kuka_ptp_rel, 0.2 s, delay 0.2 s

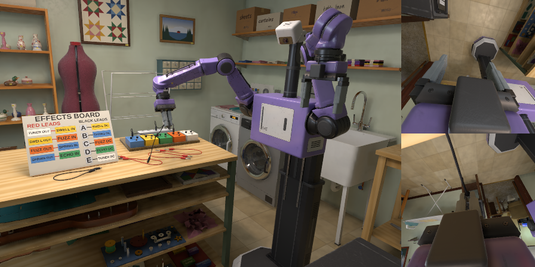R joints 143 -4 -32 85 79 -100 82, 536 -307 1113, 2 49 -87, -100 3 0, 11. L joints 170 -20 -47 93 59 -115 -6, 383 394 1304, 0 0 -100, 0 -100 0, 94. Torso joints 774. Base. Camera 1057 857 1413, -50 -82 -26, -86 51 3

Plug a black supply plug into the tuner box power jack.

R: PTP_REL {A1 -0.15, A2 -1.32, A3 1.51, A4 1.86, A5 0.67, A6 2.56, A7 -1.42}
R: GRIP(0.0)
